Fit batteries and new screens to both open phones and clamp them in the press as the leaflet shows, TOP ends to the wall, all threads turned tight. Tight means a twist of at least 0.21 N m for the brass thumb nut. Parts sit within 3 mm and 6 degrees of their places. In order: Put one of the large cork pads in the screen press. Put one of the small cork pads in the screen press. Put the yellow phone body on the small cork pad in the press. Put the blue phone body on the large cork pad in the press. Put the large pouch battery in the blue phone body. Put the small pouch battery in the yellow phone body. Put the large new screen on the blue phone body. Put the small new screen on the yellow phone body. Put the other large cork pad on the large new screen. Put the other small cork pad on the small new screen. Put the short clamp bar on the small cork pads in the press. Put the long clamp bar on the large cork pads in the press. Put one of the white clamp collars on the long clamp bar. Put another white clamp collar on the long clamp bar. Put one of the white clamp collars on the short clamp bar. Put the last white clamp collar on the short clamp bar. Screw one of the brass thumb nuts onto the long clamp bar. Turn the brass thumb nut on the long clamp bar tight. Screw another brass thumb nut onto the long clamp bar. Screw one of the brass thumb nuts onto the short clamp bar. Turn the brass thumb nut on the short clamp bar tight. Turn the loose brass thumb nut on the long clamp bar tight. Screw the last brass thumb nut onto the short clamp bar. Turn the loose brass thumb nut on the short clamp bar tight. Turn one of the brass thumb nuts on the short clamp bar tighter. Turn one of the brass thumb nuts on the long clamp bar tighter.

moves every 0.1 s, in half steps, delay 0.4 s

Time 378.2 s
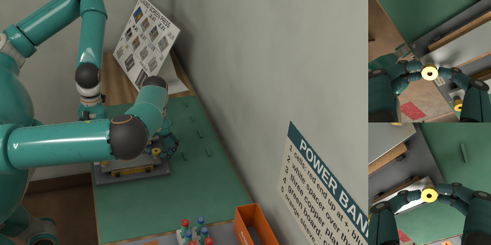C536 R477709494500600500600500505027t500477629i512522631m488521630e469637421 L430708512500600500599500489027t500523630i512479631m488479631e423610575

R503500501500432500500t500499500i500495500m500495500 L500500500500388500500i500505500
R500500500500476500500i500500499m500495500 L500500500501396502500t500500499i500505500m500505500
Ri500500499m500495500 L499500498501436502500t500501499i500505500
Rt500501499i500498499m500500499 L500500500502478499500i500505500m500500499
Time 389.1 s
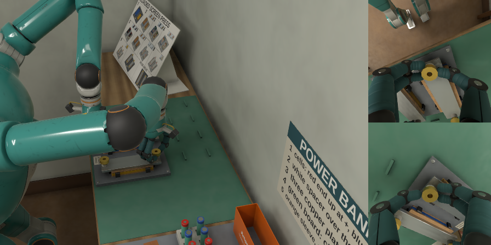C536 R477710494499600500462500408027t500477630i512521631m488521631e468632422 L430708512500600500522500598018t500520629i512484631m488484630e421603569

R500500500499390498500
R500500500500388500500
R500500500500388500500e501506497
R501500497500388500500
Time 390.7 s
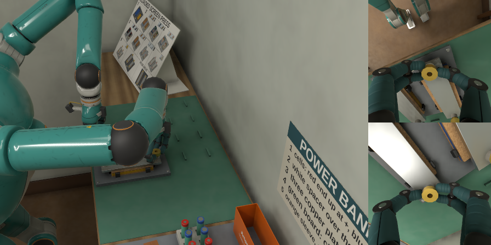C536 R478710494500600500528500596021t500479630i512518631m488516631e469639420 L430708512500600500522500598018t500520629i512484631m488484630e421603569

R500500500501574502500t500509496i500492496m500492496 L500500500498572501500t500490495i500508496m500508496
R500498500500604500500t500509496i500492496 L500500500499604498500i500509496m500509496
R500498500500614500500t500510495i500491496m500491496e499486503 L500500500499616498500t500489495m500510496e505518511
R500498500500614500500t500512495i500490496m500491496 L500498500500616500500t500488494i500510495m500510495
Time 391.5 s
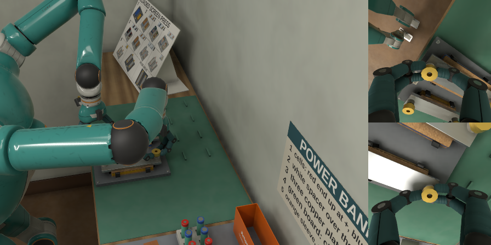C536 R478710494500600500587500549017t500481629i512516630m488514630e469637421 L430708512500600500585500552016t500519629i512486631m488485630e422608574

R501500502500616500500e497486503 L497500499498616501500t500485491i500512494e502514510
R503498501500616500500i500489494 L498500501498616501500
R503498501500616500500 L498500501500616500500
R503498501500616500500e497486503 L498500501500616500500e503512505
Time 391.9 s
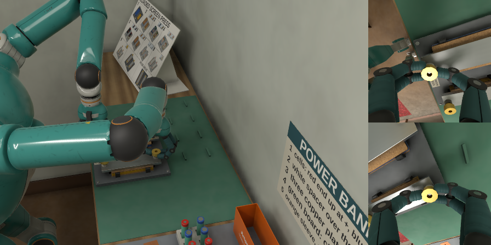C536 R477710494500600500593500463016t500481629i512515630m488514630e468636421 L430709512500600500594500467016t500519629i512486630m488486630e423612576

R503498501500616500500 L498500501500616500500
R503498501501616502500 L498500501499616498500e501508506
R503498501501614502500 L498500501497616499500
R502498499500604500500 L498500501498616501500
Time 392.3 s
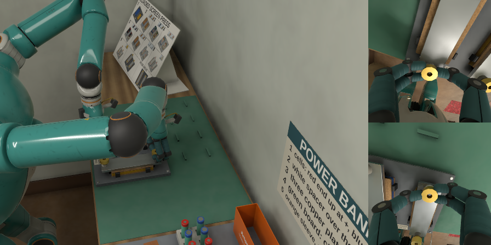C536 R477710494500600500531500405016t500481629i512515630m488514630e468633422 L430709512500600500535500406016t500519629i512486630m488486630e424616578

R502498499500586500500 L498500501500616500500e502508504
R502498499500572500500e496484502 L498500501500614500500
R502498499500566500500 L498500501500614500500
R502498499500566500500 L498500501498604501500
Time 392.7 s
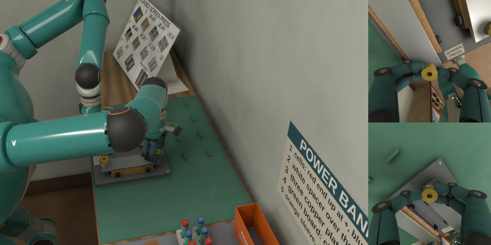C536 R477710494500600500448500415016t500481629i512515630m488514630e468631423 L430709512500600500449500414016t500519629i512486630m488486630e425619580

R502498499501566502500 L498500501498580501500e500508504
R500498500501566502500 L500500500500564500500
R500498500500566500500 L500498500500560500500
R500498500500566500500 L500498500498560501500
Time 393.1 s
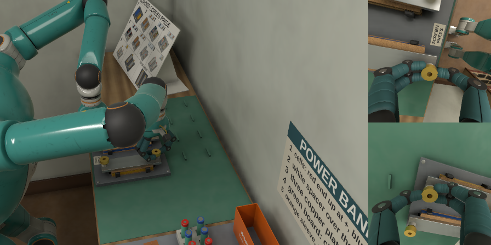C536 R477710494500600500411500455016t500481629i512515630m488514630e467629423 L430709512500600500401500483016t500518629i512486631m488486630e425621580

R500498500500566500500 L500500500497560499500e498502501
R500498500500558500500 L500500500499550498500
R500498500501540502500 L500498500500534500500
R500500500500498500500 L500500500500498500500
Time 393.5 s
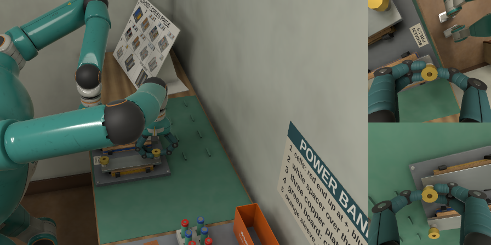C536 R478710494500600500400500503016t500481629i512515630m488514630e467627424 L430709512500600500405500532016t500519629i512486631m488486630e425623581

hold
hold
hold
hold
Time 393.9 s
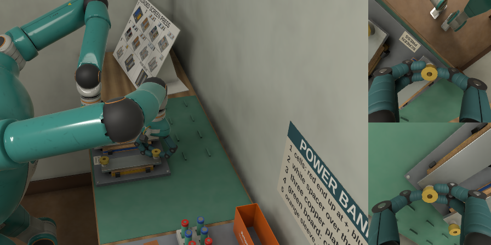C536 R478710494500600500407500536016t500481629i512515630m488515630e466627424 L430709512500600500419500559016t500519629i512486631m488486630e425623581

L499498498500518500500
L499496498500536500500
L499496498500542500500
L499498498500540500500e501500497
L499498498500530500500
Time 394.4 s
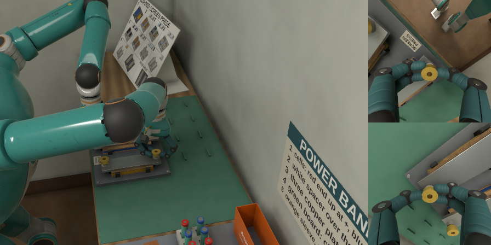C536 R478710494500600500405500530016t500481629i512515630m488514630e467627424 L430709512500600500417501556016t500518629i512486631m488486630e425623581

R500500500500500500500 L500500500500500500500
hold
hold
hold
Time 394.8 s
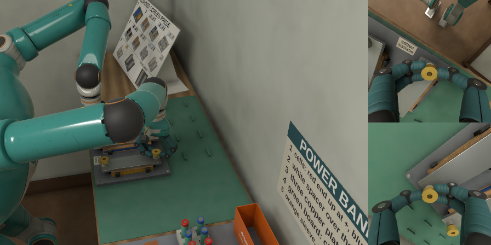C536 R478710494500600500405500530016t500481629i512515630m488514630e467627424 L430709512500600500436500577016t500519629i512486631m488486630e425623582

hold
Ri500490495 Lt500486492i500511494
R500498500t500507497i500495498m500494498 L500498500t500493496i500506497m500506497
Rt500499500i500499500m500499500 Lt500501500i500501500m500501500
R500496500t500498500i500501500m500501500 L500496500t500502500i500499500m500499500
R500494500t500497499i500503499m500503499 L500494500t500502500i500498500m500497500
R500480500t500497499i500504499m500504499 L500482500500498500500t500503499i500496499m500496499
R499466498500496500500t500496500i500505500m500506500 L501470502500492500500t500505499i500493499m500493499
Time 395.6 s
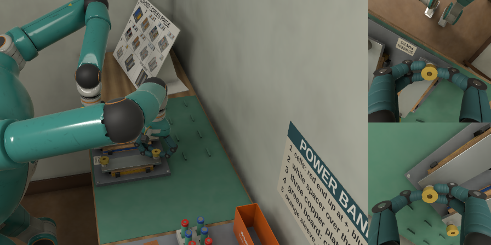C536 R478710494500600500404500530017t500481629i512515630m488515631e467627424 L430709512500600500434500575017t500519629i512485631m488486630e425623582

R491462491500480500500t500498501i500505500m500505500 L510470513500466500500t500504500
R485466483500458500500m500505500 L523476522500438500500t500501501i500496500e479482516
R478480475500432500500t500499500i500503500 L530482528500418500500t500501501i500497500m500497501e478482515
R470494468500412500500t500499500 L534488531501406502500e480488518
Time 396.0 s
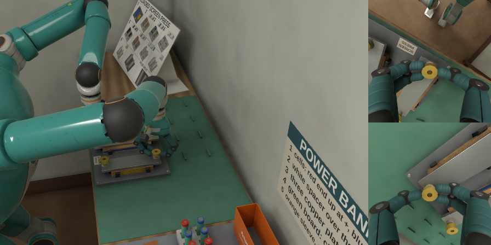C536 R478707494500600500404500529024t500477628i512519630m488518630e466625423 L430706512500600500433500574024t500523629i512482631m488482630e424621582

R466500465500404500500 L537492532501400502500e483490515
R466498469500402500500 L538494529502400499500m500499500
R465500472499402498500 L536498525502400499500
R465502477499400498500e496502478 L538500524502400499500e495496503
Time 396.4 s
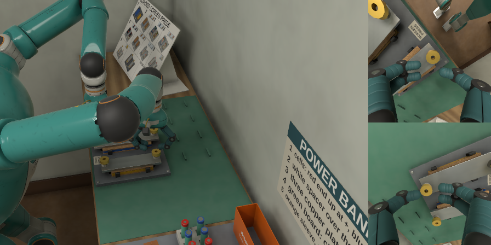C536 R474701490500600500401500490031t500475629i512523630m488524631e465624416 L435701517500600500405500532032t500526630i512476631m488477631e419618587

R463502482498400501500e497500484 L540500519500400500500e497490495
R461500487498400501500e499504489 L541500517500398500500e499490494
R459500492500402500500e501506493 L541500512500400500500e505492487
R457500498500402500500e502506499 L543500507502400499500
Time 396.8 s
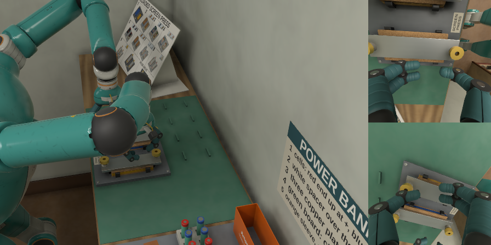C536 R466701483500600501434501425032t500475629i512524630m488524631e464625409 L444700523500600500410500457034t500526630i512475631m488476631e417617589

R457500502500400500500e503506507 L544500504502400499500
R457502507500400500500e505506511 L543500502500400500500
R455500512500402500500e507506519 L543500498500400500500
R456500514499404498500e506504528 L543502493500400500500
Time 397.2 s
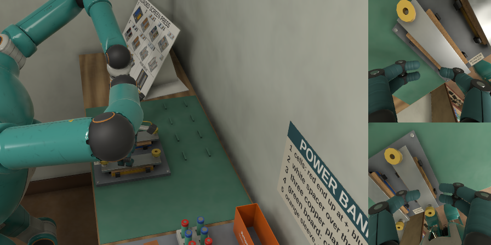C536 R457701481500600500505500400032t500475629i512524630m488524631e464626407 L453700527500600500465500406034t500526630i512475631m488475631e418615586

R460500514499414498500e507504525 L546498490502400499500
R464502512500426500500e506508523 L546500490502402499500
R476504509501448502500e503502516 L543500489500410500500
R486508504500472500500e502502510 L535502490500424500500
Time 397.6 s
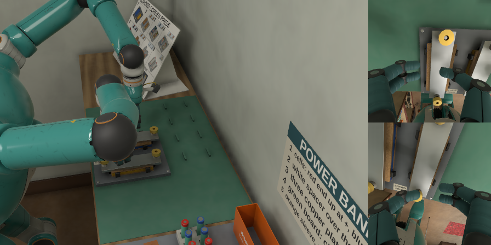C536 R447701483500600500572500431032t500475629i512524630m488524631e465627412 L462700527500600500540500409034t500526630i512475631m488475631e421613580

R495504503500488500500 L525504493500446500500
L514506496500470500500
L506504499499488498500
hold
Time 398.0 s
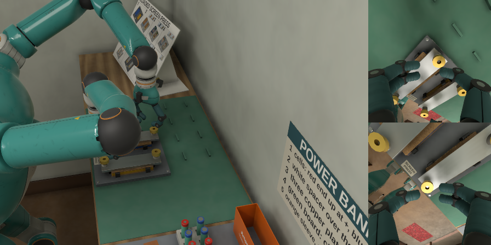C536 R440701485500600500596500473032t500475629i512524630m488524631e466627416 L472700524499600500590501457034t500526630i512475631m488475631e425612572

L498500501500500500500
hold
R500502500t500503500i500498500m500497500 Lt500496500i500503500m500503500
R499510498t500504499m500498499 L500508500t500496499i500503499m500503499
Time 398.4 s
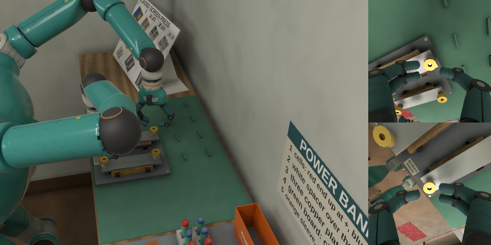C536 R440702485500600500597500476032t500475629i512524630m488524631e466628416 L475701523500600500597500476034t500526630i512475631m488475631e426612571

R498520496t500502500i500498500m500498500 L500518500t500497500i500503500m500503500
R501528497t500502499m500498499 L500528500t500497499i500503499m500503499
R500530500t500501501i500497501m500497501 L500530500t500499500i500503500m500503500
R500524500t500503501i500495501m500496501 L500524500t500497500i500505500m500505500
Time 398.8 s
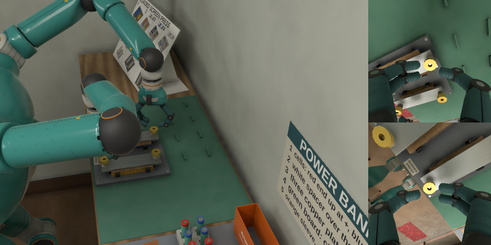C536 R440703485500600500597500475029t500477629i512523630m488523630e466628416 L475701523500600500597500476029t500524630i512477631m488477631e426613571

R499516498t500498501i500495500m500496501 L500516500t500502500
R500508500500502500500i500494500m500495500 L500508500500502500500i500505500m500505500
R500502500500506500500i500494500m500495500 L500502500500506500500i500505500m500505500
R500500500500508500500i500500499m500495500 L500500500500508500500i500499500m500505500
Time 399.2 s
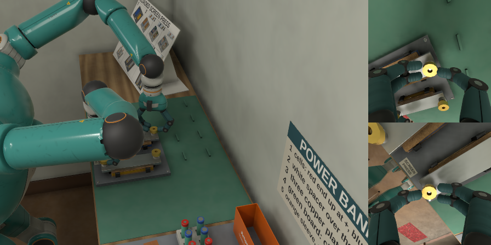C536 R440709484500600500597500476025t500478630i512520631m488520631e467632416 L475707523500600500597500476024t500522629i512481630m488481630e428615571

R500500500500514500500m500495500 L500500500500514500500t500498500i500501500m500500501
R500500500500546500500t500507497i500495497m500496497 L502500499500546500500t500492498i500505498m500503498
R498500501500578500500t500513494i500490496m500492495e499492503 L500500500500578500500t500488495i500509496m500507496
R498500501500592500500t500517491i500487494m500488492 L500500500499592498500t500489495i500509495m500508495
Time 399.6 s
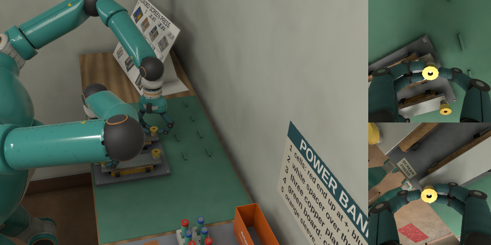C536 R440710484500600500596500472022t500476630i512516631m488515631e467633416 L475708524500600500596500473022t500524629i512484631m488486631e428616571

R501498502500594500500t500511495i500491496m500491495 L500500500499594498500t500489495i500510495m500509496
R500498500500584500500t500509496i500492497m500492496e498492501 L500498500500584500500e502514508
R500498500500572500500 L500498500500572500500i500510496
R500498500501566502500i500492496 L500500500500566500500
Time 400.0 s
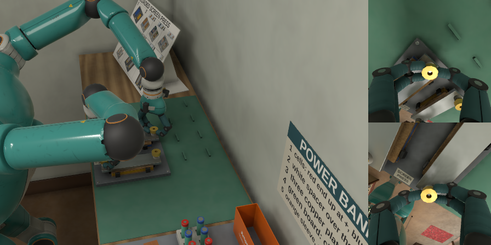C536 R440710484500600500570500429017t500480628i512514629m488514630e467632417 L475708523500600500571500429017t500520629i512485630m488487630e428619573

R500500500501566502500t500511494i500491495m500490495 L500500500500566500500
R500500500500566500500t500513493i500489494m500489494e499492503 L500500500500566500500t500488494i500511495m500509495e500506504
R501500502500566500500t500512494i500490495 L500500500500566500500t500487493i500512494m500511495
R500498500500566500500t500509495i500492496m500491496 L499500498500564500500t500485492i500513493m500512494
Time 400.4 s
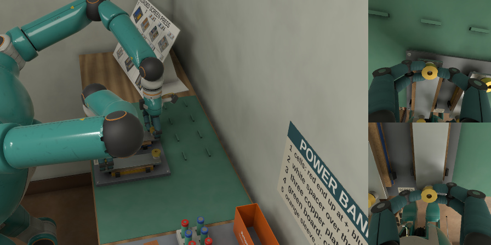C536 R440710484500600500520500402017t500480629i512514630m488514630e467631417 L475708524500600500521500402016t500519629i512485630m488487630e429623575

R502498499500566500500t500510494i500491495m500490495 L499500498498566501500
R502500499500566500500t500512493i500489494m500489494 L499500498498566501500t500486492
R500500500500566500500t500513493m500488493e497492503 L499500498500566500500i500514493e499504503
R500498500500566500500 L499498498500566500500
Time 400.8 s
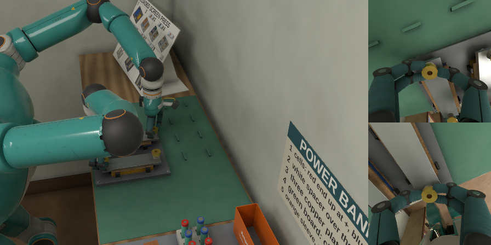C536 R440710484500600500470500405016t500480629i512513630m488514630e467630417 L475708524500600501472501404016t500519629i512485630m488487630e429625576

R501498502501564502500 L499500498500564500500
R501498502501548502500 L499500498499548498500
R500500500500490500500 L500500500500490500500
hold
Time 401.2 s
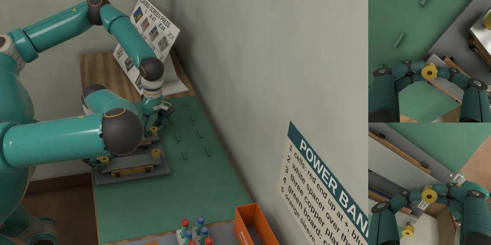C536 R440710484500600500428500430016t500481629i512513629m488514631e467629418 L475708524500600501429500429016t500519629i512485631m488487630e429626577

hold
hold
hold
R500500500500516500500t500511494i500491495m500489495 Lt500488493i500512494m500510495
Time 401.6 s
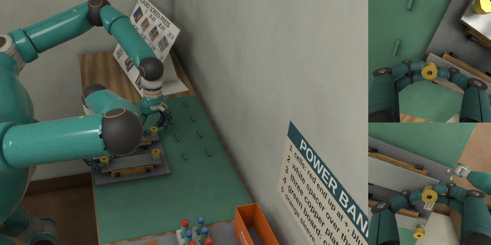C536 R440710484500600500423500436016t500481629i512513629m488514630e467630417 L475708524500600501425500434016t500519629i512485631m488487630e429627578

R501498502500534500500t500508496i500493497m500492496 Lt500490495i500510495m500507497
R501498502500540500500t500509495i500493496m500491495
R501500502500542500500t500510494i500491495m500489494e499492503 Lm500508496
R501500502502542499500t500512493i500490494m500487493 Lt500489493i500512494m500509495
R499498503500540500500 Lt500489494i500511495
